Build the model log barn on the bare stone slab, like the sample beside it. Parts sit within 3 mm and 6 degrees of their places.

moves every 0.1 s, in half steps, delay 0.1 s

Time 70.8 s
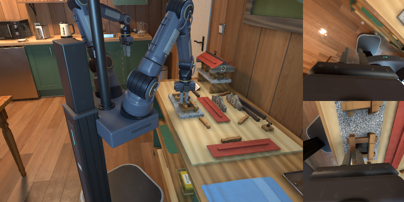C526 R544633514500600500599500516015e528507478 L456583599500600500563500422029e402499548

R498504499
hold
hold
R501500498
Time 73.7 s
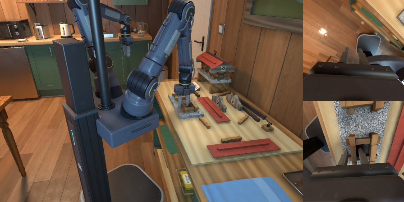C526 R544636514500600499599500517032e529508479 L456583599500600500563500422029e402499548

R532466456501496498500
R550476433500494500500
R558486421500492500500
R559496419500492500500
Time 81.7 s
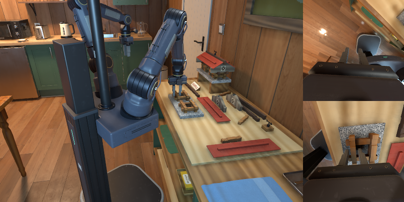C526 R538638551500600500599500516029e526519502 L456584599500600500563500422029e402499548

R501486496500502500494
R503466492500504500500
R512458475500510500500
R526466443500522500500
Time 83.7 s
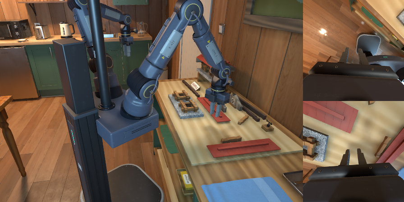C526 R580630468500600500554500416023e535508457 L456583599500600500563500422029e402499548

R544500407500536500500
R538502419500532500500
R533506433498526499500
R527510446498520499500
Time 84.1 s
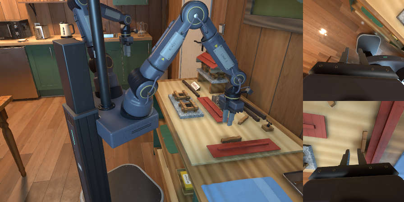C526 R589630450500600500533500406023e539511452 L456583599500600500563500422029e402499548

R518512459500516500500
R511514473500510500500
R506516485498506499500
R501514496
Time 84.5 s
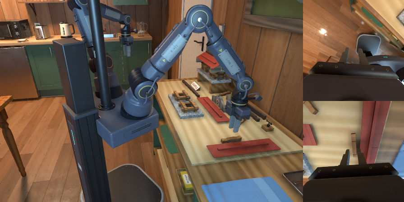C526 R592634444500600500525500403023e543514451 L456583599500600500563500422029e402499548

R498512499
R498508499
R498506499
hold
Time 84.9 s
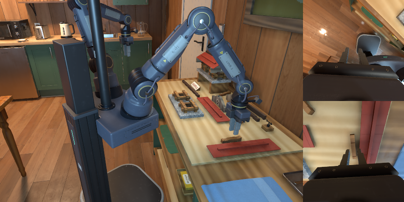C526 R592636444500600500524500403023e545515451 L456583599500600500563500422029e402499548

R497502501
hold
hold
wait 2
R497514498
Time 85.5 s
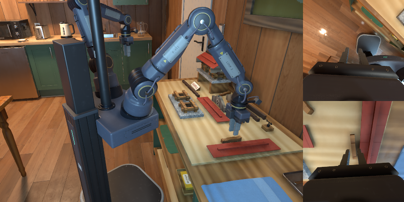C526 R592636444500600500524500403023e545516451 L456583599500600500563500422029e402499548

R494530498
R494536498
R497534498
R498530499
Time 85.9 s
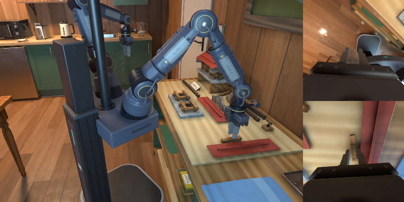C526 R592642444500600499525499403023e549519452 L456583599500600500563500422029e402499548

R498524499
R498512499
hold
hold
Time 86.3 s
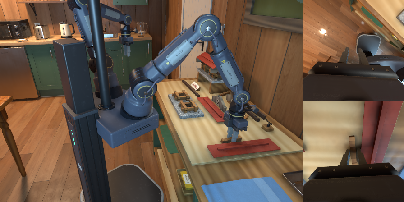C526 R592647444500600500525500403023e551522452 L456583599500600500563500422029e402499548

R497498501500500500477
hold
hold
hold
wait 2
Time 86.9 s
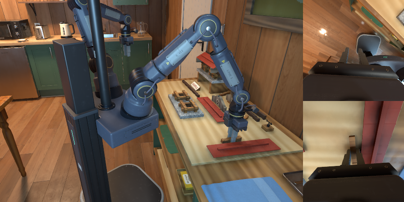C526 R591647444500600500524500403015e551521452 L456583599500600500563500422029e402499548

R495490504
R490476515
R478466536
R461466561500502500500
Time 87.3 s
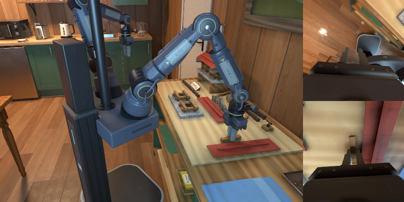C526 R590644446500600499524500403015e548518453 L456583599500600500563500422029e402499548

R451468580500504500500
R444472590502504501500
R444474590502504501500
R443474592500504500500
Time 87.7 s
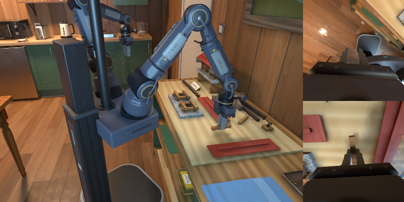C526 R580638463500600500522500402015e539511461 L456583599500600500563500422029e402499548

R442474593500504500500
R441474595
R442474593500504500500
R443474592e451482547
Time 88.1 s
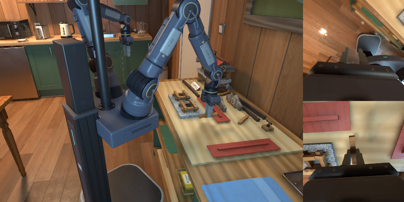C526 R568632483500600500520500402015e529506471 L456583599500600500563500422029e402499548

R446476587502504501500e454486544
R453480577
R461488561
R470494548500502500500
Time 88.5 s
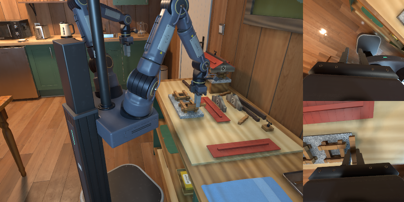C526 R558628500500600500517500402015e520504479 L456584599500600500563500422029e402499548

R475500536
R483506525
R489510517
R496512507
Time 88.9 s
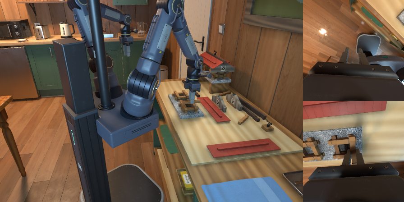C526 R553629507500600499516499401015e519504483 L456583599500600500563500422029e402499548

R497510501
R498508499
R499506497
hold
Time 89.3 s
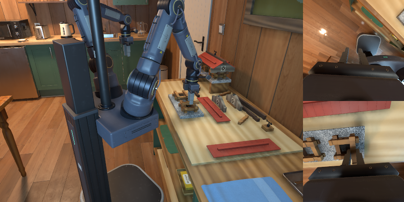C526 R553631508500600500516500401015e520505485 L456583599500600500563500422029e402499548

R499502497
hold
R498502499
hold
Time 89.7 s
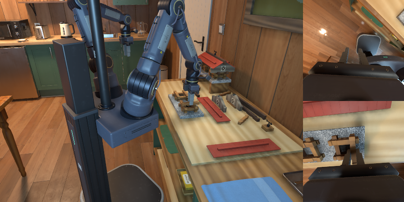C526 R553631508500600500516500401015e520506485 L456583599500600500563500422029e402499548

hold
hold
R499506497
R498514499
R498516499
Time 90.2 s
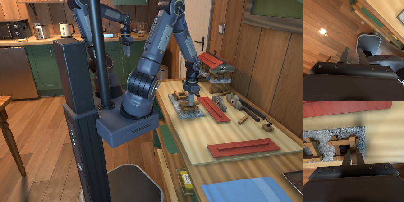C526 R553633508500600500516500401015e521506486 L456583599500600500563500422029e402499548

R498508499
hold
hold
R499502497500502500514
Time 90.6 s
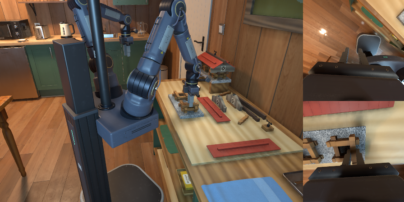C526 R553634508500600500516500401015e522507487 L456583599500600500563500422029e402499548

hold
hold
hold
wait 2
R498494499501500498503
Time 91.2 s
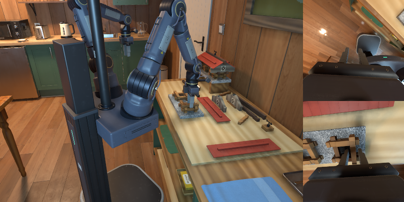C526 R553635508500600500516500401029e522507487 L456584599500600500563500422029e402499548

R501478498501498498500
R509464494500496500500
R537464489502490501500
R565474479500484500500
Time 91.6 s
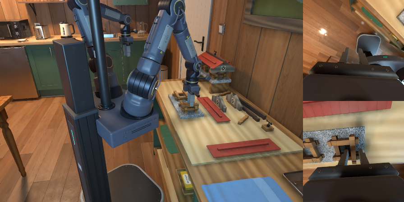C526 R554630507500600500518500402032e521505482 L456583599500600500563500422029e402499548

R587486472500480500500
R595496470500476500500
R599502468500474500500
R598502469500474500500
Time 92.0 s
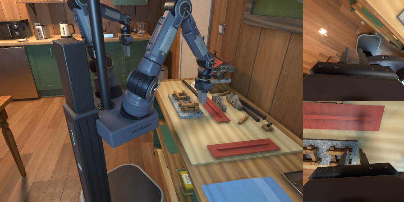C526 R573628502500600500533500406032e531509478 L456583599500600500563500422029e402499548

R601502469500474500500
R602502467501474498500
R599504468501476498500
R599504468501476498500
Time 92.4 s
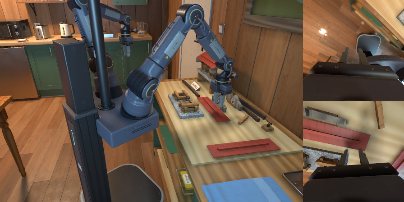C526 R594628496500600500550501414032e543517475 L456583599500600500563500422029e402499548

R598504469500476500500
R595506470498476499500
R586514473499478497500
R573522477501480498500
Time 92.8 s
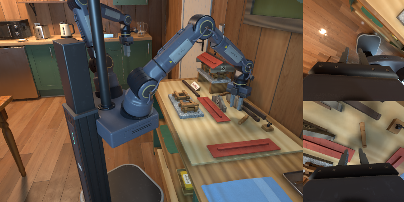C526 R615630489499600500565500424032e554528472 L456583599500600500563500422029e402499548

R546526485
R519526493500496500500
R503518499
R500510500
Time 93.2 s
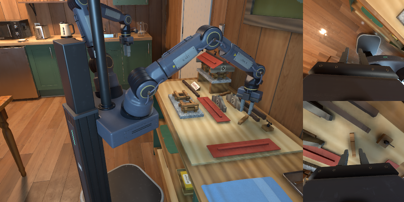C526 R623635487499600500570501429032e559535472 L456583599500600500563500422029e402499548

hold
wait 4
R497498501
hold
R497496501
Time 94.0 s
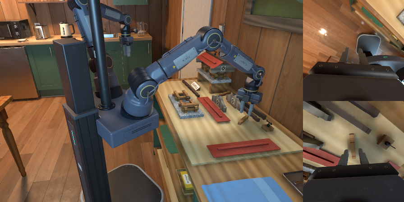C526 R623636487499600500570500429032e559535472 L456583599500600500563500422029e402499548

hold
hold
R497510501
R496524502
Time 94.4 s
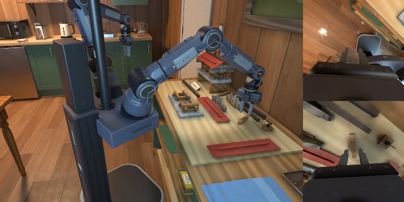C526 R623637487500600500570500429032e559535472 L456583599500600500563500422029e402499548

R494536501
R497540501
R498536499
R498526499
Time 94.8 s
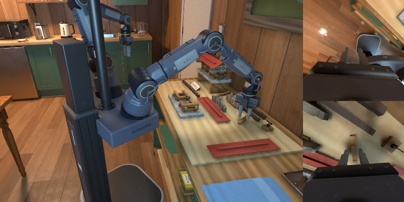C526 R623645488499600500570500429032e562540473 L456583599500600500563500422029e402499548

R498514499
hold
hold
R498498499501500498468
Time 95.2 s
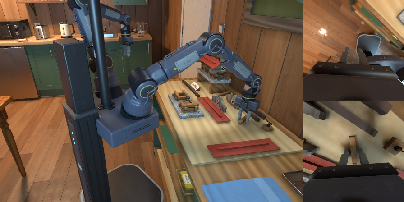C526 R623647487499600500570500429032e562541473 L456583599500600500563500422029e402499548

hold
hold
hold
hold
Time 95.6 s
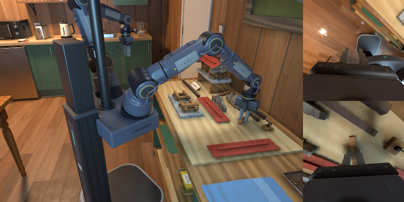C526 R623647487500600501570500429015e562540473 L456583599500600500563500422029e402499548

hold
R497494501
R487480505500502500500
R473466511500506500500
R448460523500512500500e464450521
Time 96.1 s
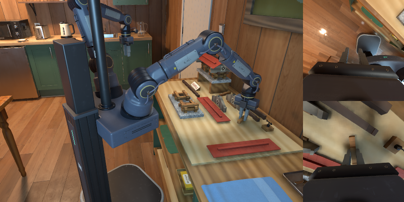C526 R621644489500600501569500427015e560537473 L456583599500600500563500422029e402499548

R423460535500518500500e452438528
R409460545499522502500e443436527
R401460547499524502500
R401464547499524502500
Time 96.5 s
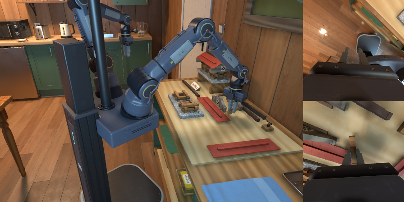C526 R603636497500600500557500418015e548523479 L456584599500600500563500422029e402499548

R401464547500524500500
R401464547500524500500
R401464547500524500500
R401464547500522500500
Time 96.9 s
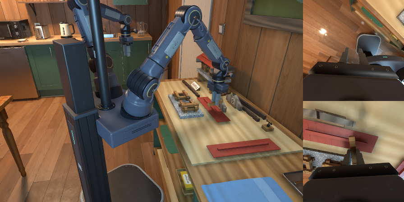C526 R582628507501600500541500409015e534512482 L456583599500600500563500422029e402499548

R401464547499522502500
R401466547501524503500
R406472543502524501500
R415486539500520500500
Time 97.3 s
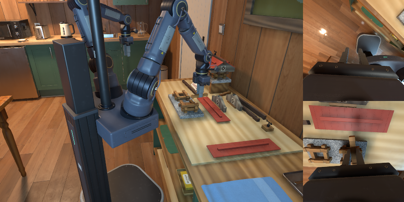C526 R562621517500600500525500403015e520505484 L456583599500600500563500422029e402499548

R430504532500516500500
R451522522499512502500
R471532511
R489532505502502501500
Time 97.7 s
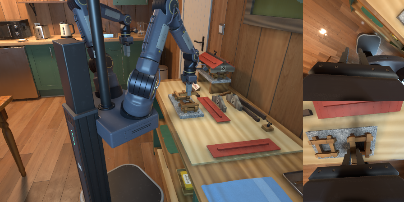C526 R551625523500600499517499401015e514505489 L456584599500600500563500422029e402499548

R497528498
R499520497
R499514497
R498510499
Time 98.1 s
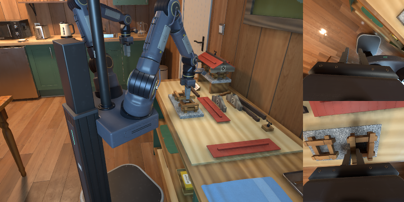C526 R550630523500600500517500401015e517507492 L456583599500600500563500422029e402499548

R498506499
R499504497
R501502498
R501502498
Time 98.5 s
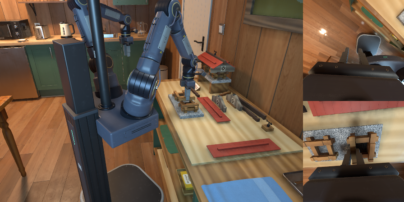C526 R550631523500600500517500401015e517508493 L456583599500600500563500422029e402499548

hold
hold
R498500499
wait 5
R501500496
hold
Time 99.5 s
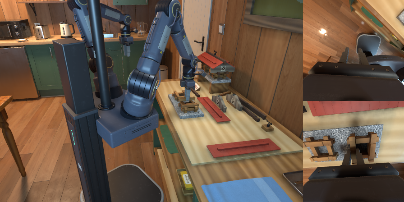C526 R550632523500600500517500401015e518508493 L456583599500600500563500422029e402499548

hold
hold
R499506497
R501514496
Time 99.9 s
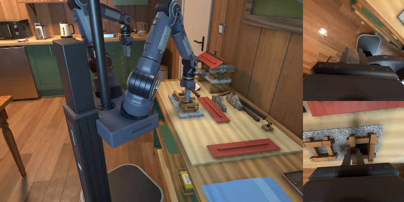C526 R551632523500600500517500401015e518509493 L456583599500600500563500422029e402499548

R501514496
R498508499
R499506497
hold
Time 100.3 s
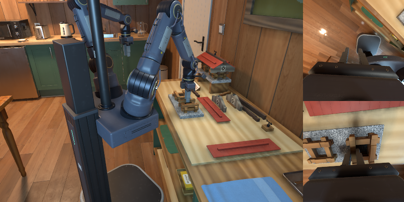C526 R551634522500600500517500401015e519510494 L456583599500600500563500422029e402499548

R499502497500500500500
hold
R499502497500500500514
hold
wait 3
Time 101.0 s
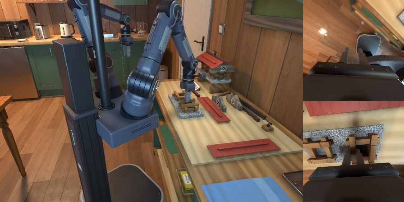C526 R551634522500600500517500401022e519510495 L456584599500600500563500422029e402499548

hold
R498494499
R498480499
R498460499
